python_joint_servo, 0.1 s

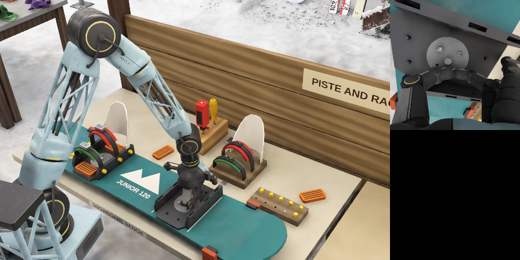R joints 23 29 -17 129 26 23 -59, 458 -303 70, 5 0 -100, 100 -6 5, 0, tips 0 -15 158, 30 108 169, 0 7 158, -30 108 169. Torso joints 545. Base. Camera -652 -810 1239, 75 33 -58, 36 -93 -6
arm.servo_j([0.409, 0.505, -0.296, 2.259, 0.454, 0.393, -1.024])
arm.gripper.move(0.000)
arm.move_thumb(0.000, -0.015, 0.158)
arm.move_index(0.030, 0.108, 0.169)
arm.move_middle(0.000, 0.007, 0.158)
arm.move_ring(-0.030, 0.108, 0.169)
torso.move(0.545)
base.move(0.000, 0.000, 0.000)

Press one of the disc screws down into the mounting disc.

arm.move_thumb(0.000, -0.016, 0.157)
arm.move_index(0.030, 0.116, 0.164)
arm.move_middle(0.000, 0.011, 0.160)
arm.move_ring(-0.030, 0.116, 0.164)
